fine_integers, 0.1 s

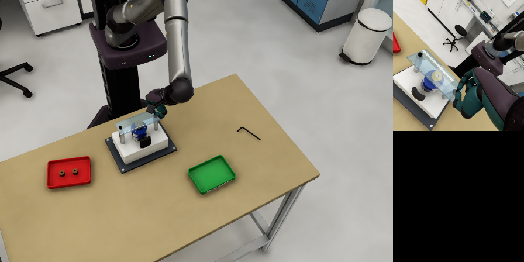R 504 -26 153, 1 -1 -100, -96 -30 -1, 0, tips 17 36 105, 19 55 108, 7 46 62, -10 43 56, -22 42 51. Base. Camera 1347 -325 1255, -52 29 -80, 43 90 5
50373,-2582,15271,25248,-18623,235,0,1698,3557,10518,1870,5511,10764,666,4553,6249,-1006,4306,5584,-2205,4226,5064,0,0,0

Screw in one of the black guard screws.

50446,-2480,15119,24621,-19493,126,580,1704,3051,10617,1821,5911,10759,666,4517,6290,-1018,4328,5572,-2151,4177,5094,1,10,1
